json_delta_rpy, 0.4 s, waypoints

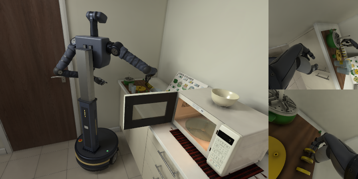R 522 -423 54, 6 5 -100, 74 66 8, 10, tips 15 35 124, 23 60 125, 6 60 124, -10 40 65, -21 39 59. L 240 8 61, -1 -98 -18, -84 -9 53, 10, tips 15 -30 124, 15 -64 125, 6 -44 74, -10 -40 66, -22 -39 59. Base. Camera -1109 -837 701, 86 30 -41, 36 -93 6

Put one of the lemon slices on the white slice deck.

{"right": {"position": {"x": 0.1, "y": -0.5, "z": 0.0}, "grip": 0.03, "thumb": {"thumb_x": -0.5, "thumb_y": 4.7, "thumb_z": 1.3}, "index": {"index_x": 0.7, "index_y": -5.0, "index_z": 1.2}, "middle": {"middle_x": 0.1, "middle_y": -4.1, "middle_z": 1.3}, "ring": {"ring_x": -0.1, "ring_y": 0.1, "ring_z": 0.8}, "little": {"little_x": 0.2, "little_y": 0.0, "little_z": 0.9}}, "left": {"position": {"x": 0.1, "y": -0.1, "z": 0.0}, "thumb": {"thumb_x": -0.2, "thumb_y": 0.7, "thumb_z": 0.8}, "index": {"index_x": -0.2, "index_y": 0.0, "index_z": -0.8}, "middle": {"middle_x": -0.1, "middle_y": 0.1, "middle_z": 0.0}, "ring": {"ring_x": -0.1, "ring_y": 0.0, "ring_z": -0.7}, "little": {"little_x": 0.4, "little_y": 0.7, "little_z": 0.0}}}
